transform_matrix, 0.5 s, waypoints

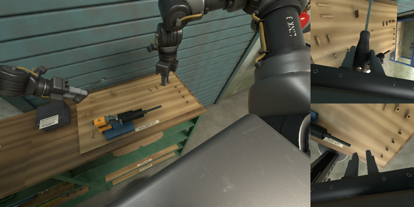R 477 -299 191, 0 0 -100, 56 -83 0, 19. L 598 56 179, 8 -67 -74, -42 -69 58, 33. Base. Head -30 52. Camera 116 -38 590, 53 -31 -79, -50 -87 0
right matrix: 0.826 0.563 -0.001 0.477 0.563 -0.826 0.004 -0.299 0.002 -0.004 -1.000 0.191; gripper: 0.019
left matrix: 0.902 -0.424 0.083 0.598 -0.265 -0.694 -0.669 0.056 0.341 0.582 -0.739 0.179; gripper: 0.033
base: 0.000 0.000 0.000
head: -0.523 0.905

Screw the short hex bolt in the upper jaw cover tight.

right matrix: 0.828 0.561 0.005 0.477 0.561 -0.827 -0.005 -0.299 0.001 0.006 -1.000 0.192
left matrix: 0.957 0.289 0.037 0.552 0.235 -0.689 -0.686 0.049 -0.173 0.665 -0.727 0.240; gripper: 0.001
